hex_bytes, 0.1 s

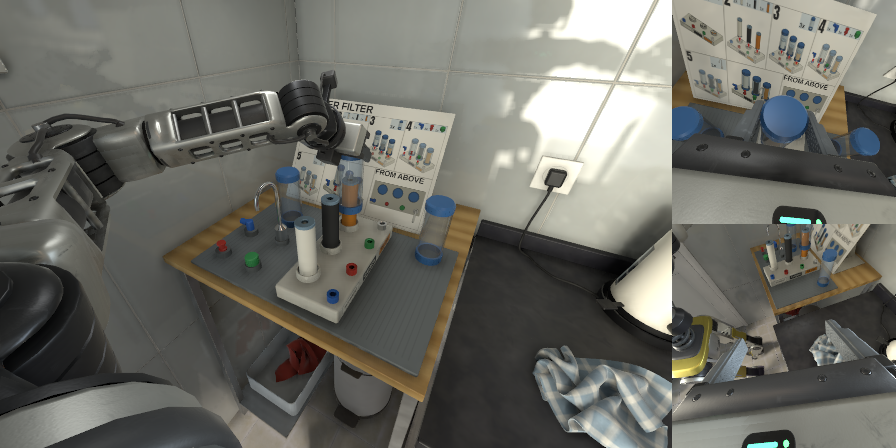R 371 131 51, -58 59 56, 65 -7 76, 110. L 33 224 568, 38 58 72, 88 1 -47, 56. Base. Head 41 35. Camera 1308, 0 58 82, 100 0 0

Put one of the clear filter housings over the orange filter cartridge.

8008008008008008000007AC805839800800800958800800800800800
